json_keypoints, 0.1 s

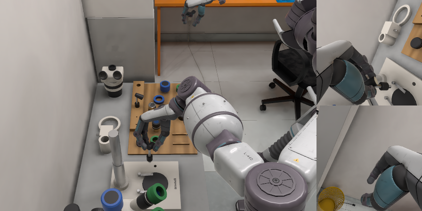R 441 -600 1054, 18 -3 -98, 97 -17 18, 15, tips 22 33 154, 23 83 155, 9 55 93. L 642 185 1025, 18 46 -87, -94 34 -1, 14, tips 21 -39 153, 33 -73 155, 9 -74 154. Base. Camera 618 868 1893, 0 -71 -70, -100 1 0
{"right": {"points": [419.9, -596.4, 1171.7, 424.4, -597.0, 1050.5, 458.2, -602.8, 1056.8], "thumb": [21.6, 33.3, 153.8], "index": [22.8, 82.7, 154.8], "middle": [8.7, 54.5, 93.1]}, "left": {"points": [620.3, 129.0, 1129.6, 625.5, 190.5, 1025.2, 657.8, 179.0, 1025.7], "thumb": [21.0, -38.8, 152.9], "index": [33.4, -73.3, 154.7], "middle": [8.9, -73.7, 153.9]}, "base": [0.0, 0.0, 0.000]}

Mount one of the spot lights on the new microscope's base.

{"right": {"points": [420.2, -596.5, 1171.1, 424.5, -597.2, 1049.9, 458.4, -603.1, 1056.1], "thumb": [21.5, 33.3, 153.8], "index": [22.6, 83.1, 154.6], "middle": [8.7, 54.6, 93.2]}, "left": {"points": [626.9, 187.6, 1113.2, 627.3, 249.1, 1009.7, 647.0, 246.1, 1009.9], "thumb": [24.1, -67.0, 143.1], "index": [30.8, -57.4, 148.7], "middle": [7.9, -61.6, 148.3]}, "base": [0.0, 0.1, 0.000]}
